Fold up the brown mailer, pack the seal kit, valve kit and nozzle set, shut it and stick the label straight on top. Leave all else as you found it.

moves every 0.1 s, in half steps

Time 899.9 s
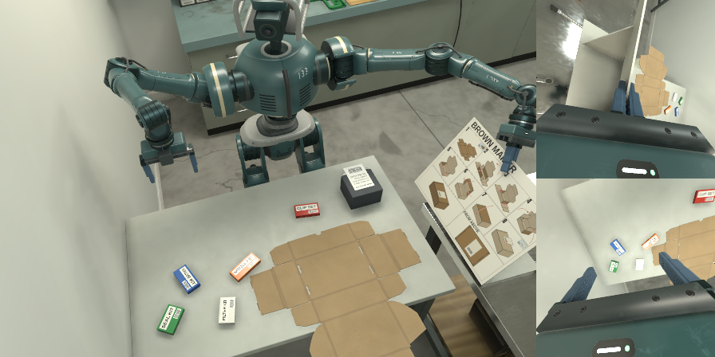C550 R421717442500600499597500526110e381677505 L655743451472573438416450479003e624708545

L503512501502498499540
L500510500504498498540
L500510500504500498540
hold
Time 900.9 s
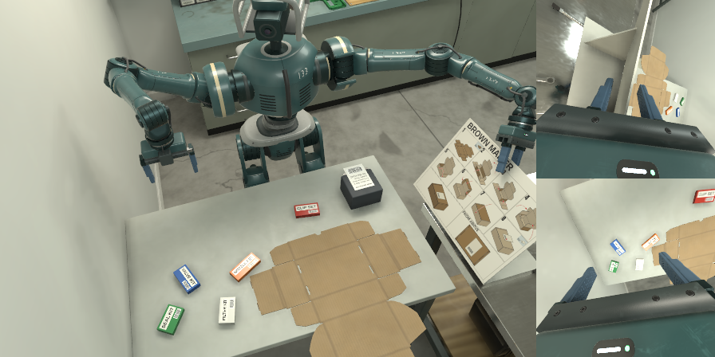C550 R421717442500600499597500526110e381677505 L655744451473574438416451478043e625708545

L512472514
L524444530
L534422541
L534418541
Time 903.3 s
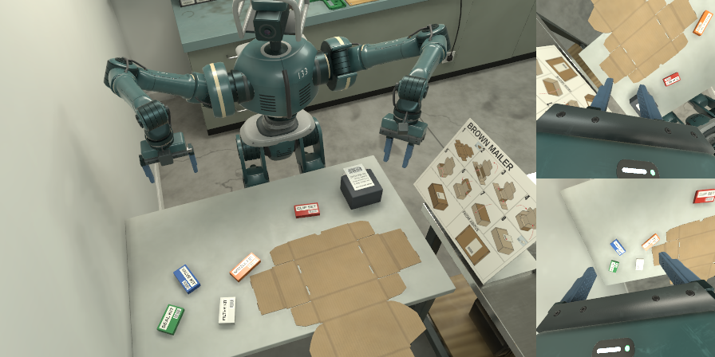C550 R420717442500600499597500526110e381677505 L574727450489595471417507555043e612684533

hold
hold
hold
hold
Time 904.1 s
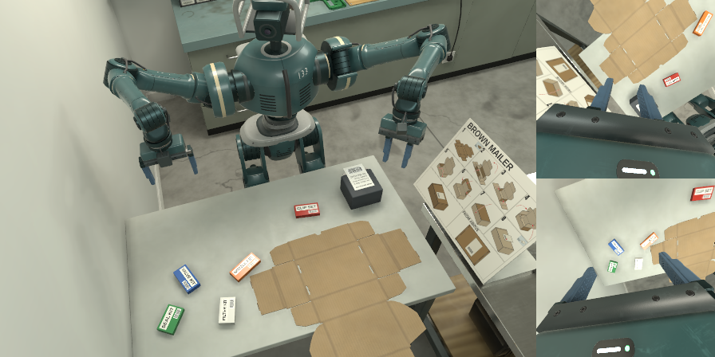C550 R420719442504600499597496524110e380678506 L573727450489595471417508555043e612684533

R499524494495508482500e482518513
R499528494496510479500e479522515
R501532493496510475500e477526516
R506536490495512471500e476530519
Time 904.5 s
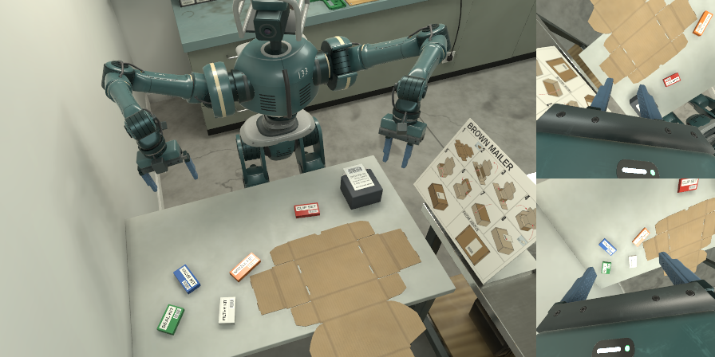C550 R420725441519598495597482517110e375682510 L573727450489595471417508555043e612684533

R510540488494514470500e474538520
R516542487494514465500e473544518
R522544487496516462500e474548515
R529544483497516459500e475552513
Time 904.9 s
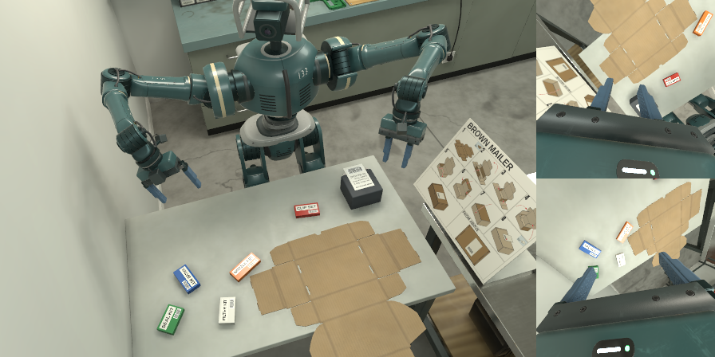C550 R423733438540591489592461510110e370691513 L573727450489595471417508555043e612684533

R538544483496518457500e478556509
R546544481495518455500e479562508
R555542481499520453500
R565538478501520453500
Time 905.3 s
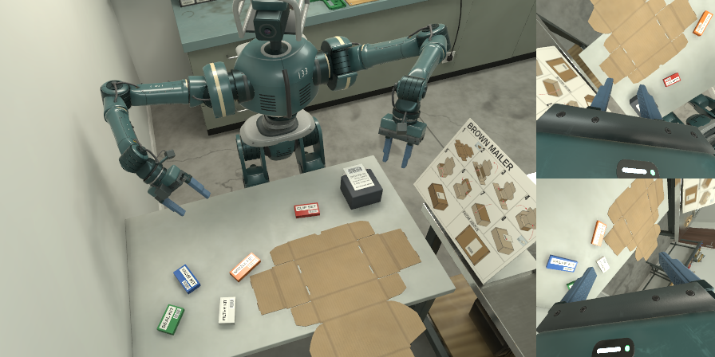C550 R433743434567571479572431498110e366704515 L573727450489595471417508555043e612684533

R575534480503520452500e493568490
R580532482505518453500e498570483
R588528484508518453500
R593528489510518457500e510564470
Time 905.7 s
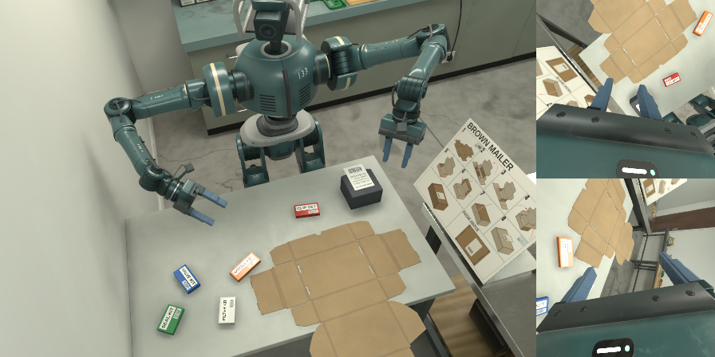C550 R450750430585544470542410487110e365719511 L573727450489595471417508555043e612684533

R598522491511518461500e514558466
R602520498515516463500e521550458
R605520503518514469500e526544453
R604522510520512472500e529538452
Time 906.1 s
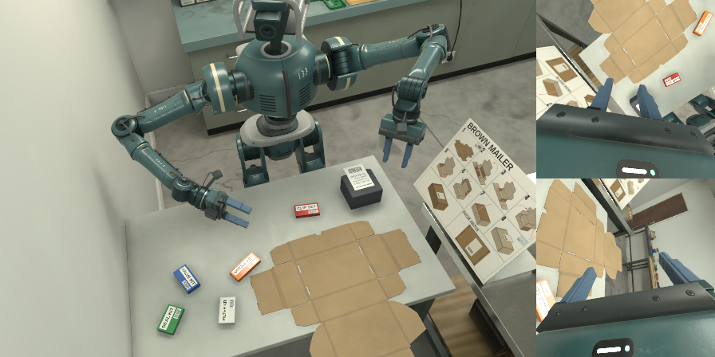C550 R471754429590524463514405473110e370731502 L573727450489595471417508555043e612684533

R604524519520510478500e536532446
R598526526521508485500e538526447
R592528532521508489500
R583532536520506495500e543510447
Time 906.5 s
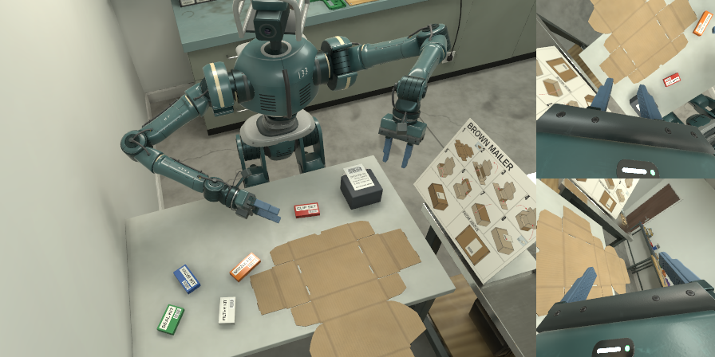C550 R490759433590517461500408460110e378736490 L573727450489595471417508555043e612684533

R574534541518506500500e544504449
R565540544516506505500e542494450
R554540545513504509500
R544542543513504512500
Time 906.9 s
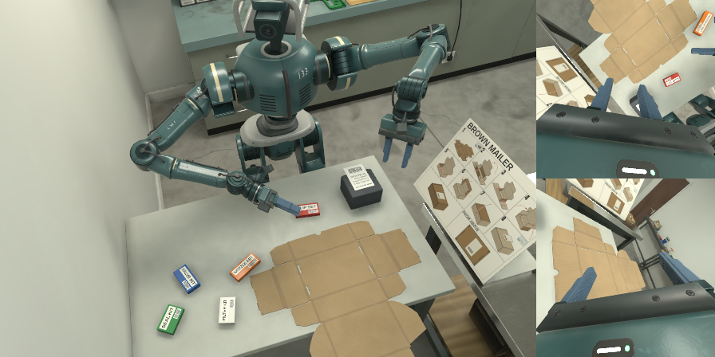C550 R505767442588523459498414449110e387736480 L573727450489595471417508555043e612684533

R532542542510504515500e545482460
R522542538508504516500e539474462
R512540532506504517500e537474468
R505538527505504518500e534480474
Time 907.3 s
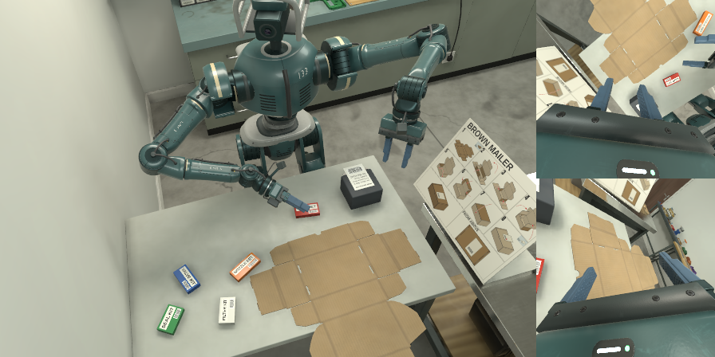C550 R512777451583537458507419442110e396732472 L573727450489595471417508555043e612684533

R498532523502504517500e529476477
R495530521499504516500e528478479
R492526515498502514500e523480484
R492520511500502513500e519484488
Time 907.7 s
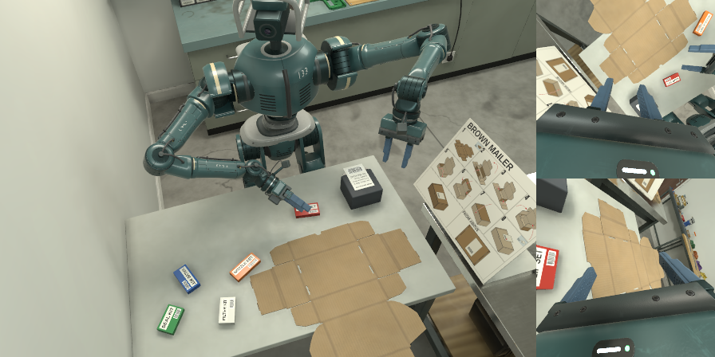C550 R511783455577546456514420442110e401728468 L573727450489595471417508555043e612684533

R492516506501502511500e515484490
R494510505499502507500
R497508504
hold
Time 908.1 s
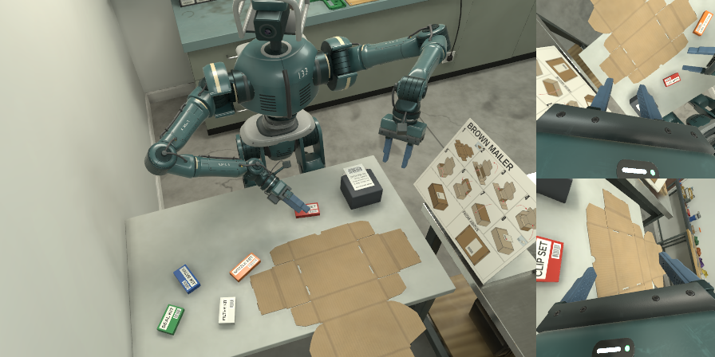C550 R510786456574550455518421441110e404726466 L573727450489595471417508555043e612684533

R500500500
hold
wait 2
L496508497502502499500
L486530489504508498500
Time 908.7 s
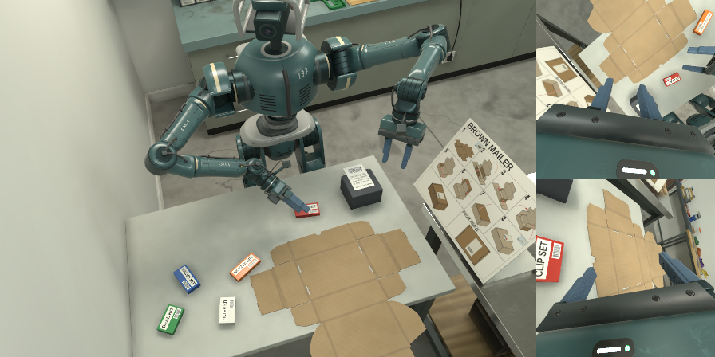C550 R510786457574550455518421441110e404726466 L573728450489595472418507556043e612684533

L469560478508516494500e478498462
L454594472512526487500e463498440
L443620471512534485500e451504426
L436644476515538486500e442516417
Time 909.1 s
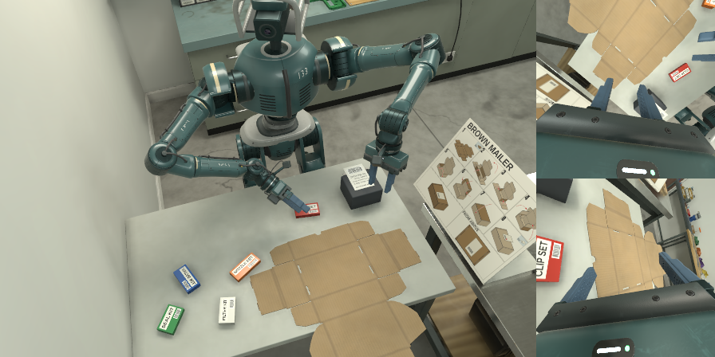C550 R510786456574550455518421441110e404726466 L564746445492598480429509570043e605685521

L432654485515542486500e434524414
L434652498513544487500e430530419
L438642506512542487500e433536429
L448622513509538491500e440534443
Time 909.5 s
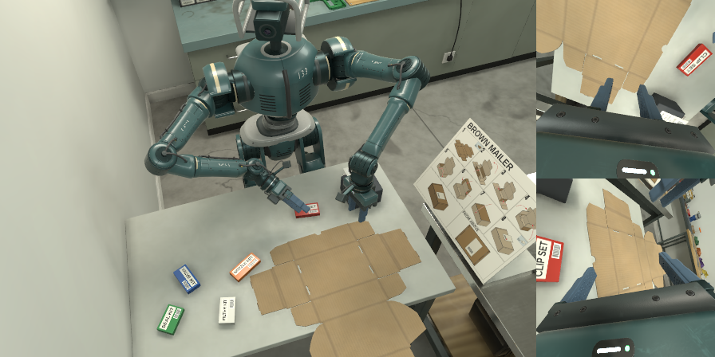C550 R510786456574550455518421441110e404726466 L550778444498600493455506589043e590691504

L461594515505532493500e450526458
L475560513504520496500e465516475
L488528506502510499500
L496508502
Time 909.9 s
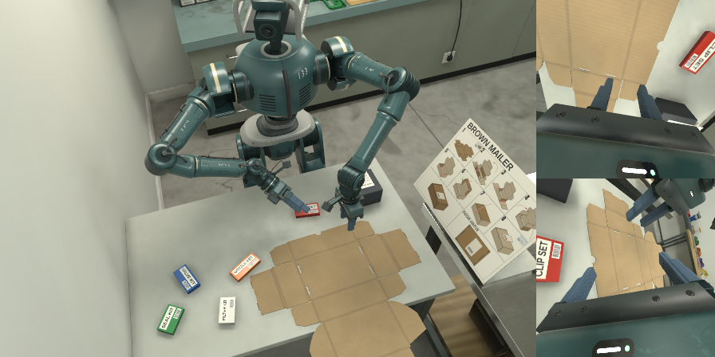C550 R510786456574550455518421441110e404726466 L544792446501600496471504596043e582695497

L500500500500500500500
hold
hold
hold
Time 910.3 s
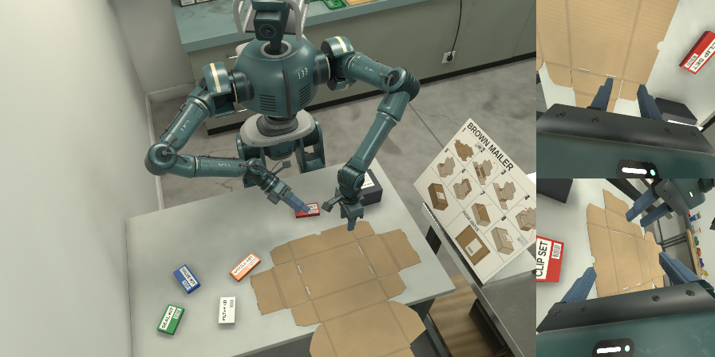C550 R510786456574550455518421441110e404726466 L544792446501600497471504596043e582695497

R496526511500500500460 L496524511500500500540e511520499
R495554521500500500460 L495550521500500500540e521546496
R497574521501500502460 L496570522500500500540e525564496
R501576515500500500460 L496572518500500500540e518566495
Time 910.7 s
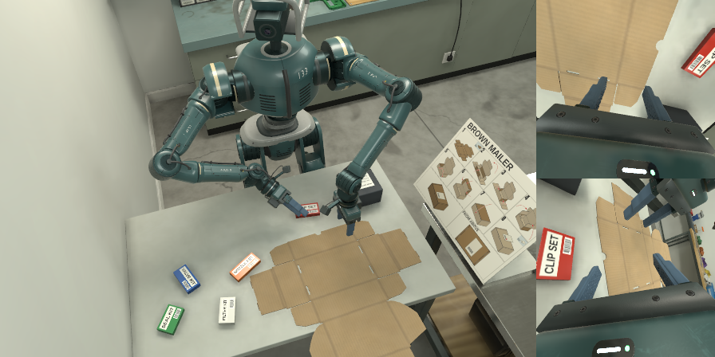C550 R509796459574550455518421441091e405734467 L544801450501600496471504596063e586704497

R505570509500500500460 L497566513500500500540e514564497
R506556504502500499460 L498552505500500500538e511558499
R504532500500500500460 L499530503
R502510499500500500461 L501510502
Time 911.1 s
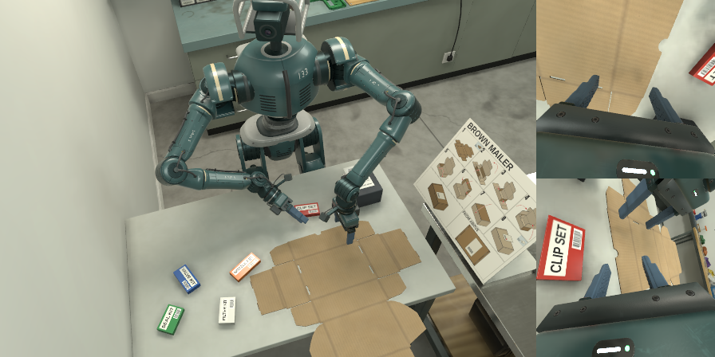C550 R510808460574550455518421441051e407743468 L543812451501600497471503596093e588715496

hold
hold
hold
hold
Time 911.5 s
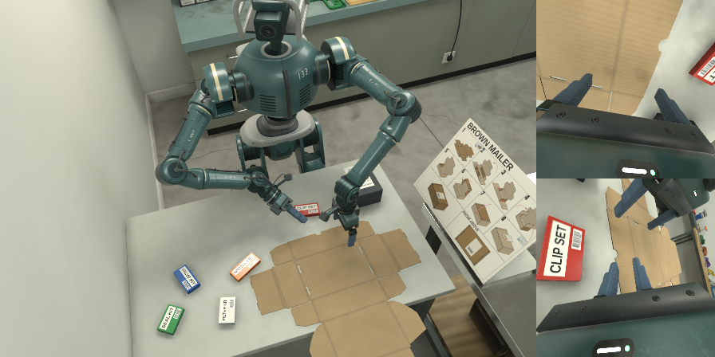C550 R511807460574550455518421441025e407742468 L543812452501600497471504596110e588715496

hold
L496524502497500499500
L496546504e496536496
L496550504497502499500e500550500
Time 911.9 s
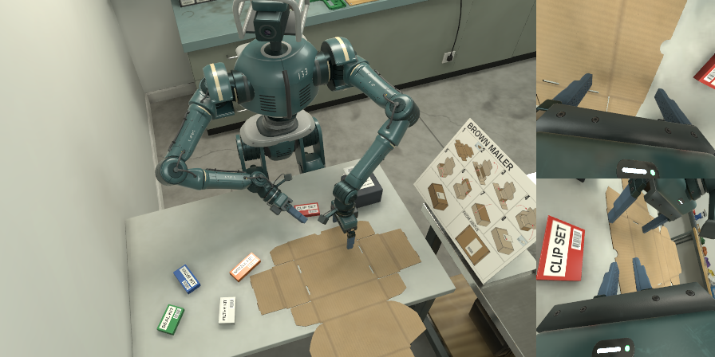C550 R510807460574550455518421441025e407742468 L542818452501600496471505596110e587718496

L496540502
L500528500
L500518500
L503512492
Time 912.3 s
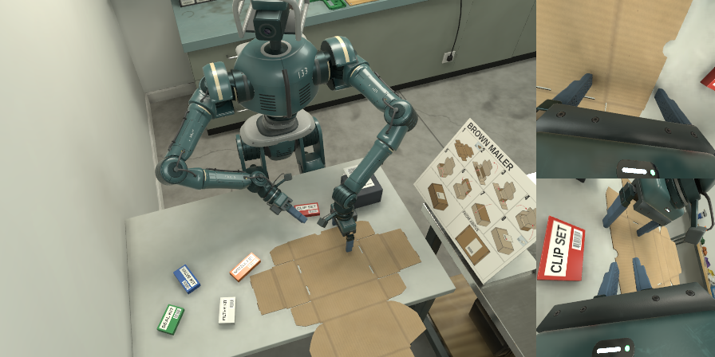C550 R510807461574550455518421441025e407742468 L542822452501600496472504596110e587724496

L505512484
L505516484500500500500
L505520484500498500500
R501502497 L503522492
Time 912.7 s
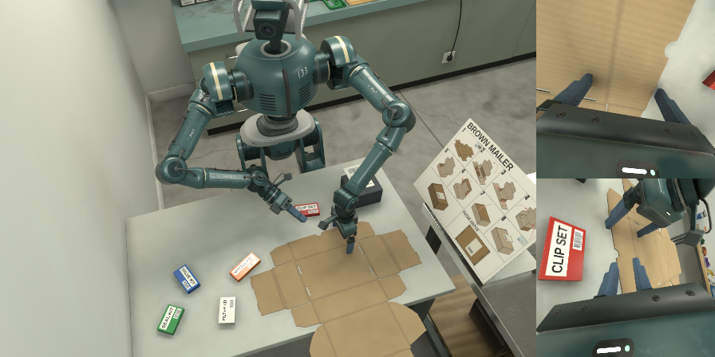C550 R510807461574550455518421441025e407742468 L542823451501600498472502596110e586725495

L504524494500500500496
L503524496501500502500
hold
L502524499503500501496
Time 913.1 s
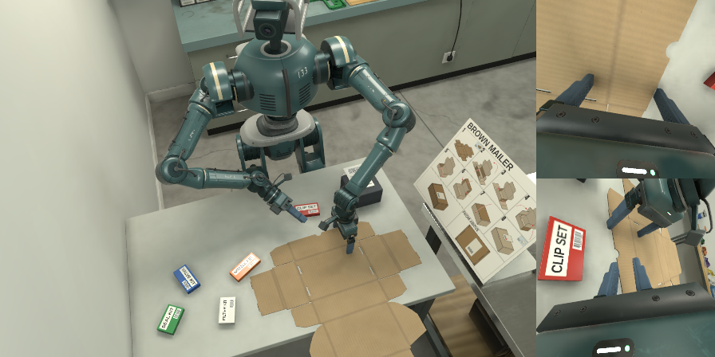C550 R510807461574550455518421441025e407742468 L542823450501600498472502596106e586725495

hold
L503524501503500501496
hold
L503520501508500503500
L503518501513500504500
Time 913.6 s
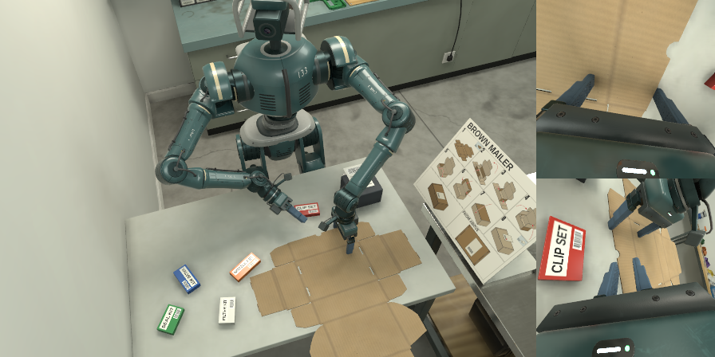C550 R510807461574550455518421441025e407742468 L542823450501600498472502596103e586726495

L503514501521500507500
L504510503527500509496
L504508503531500509500
L504506503534500510500
